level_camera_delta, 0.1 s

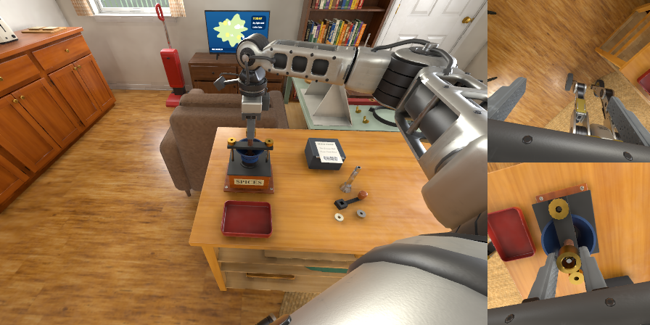R 21 331 453, 0 100 1, 5 -1 100, 29. L -426 123 127, 0 100 0, 89 0 45, 110. Base. Head -27 46. Camera 550, 0 72 70, 100 0 0

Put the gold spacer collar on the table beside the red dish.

R505464493499499500494 L500500500 B500500500
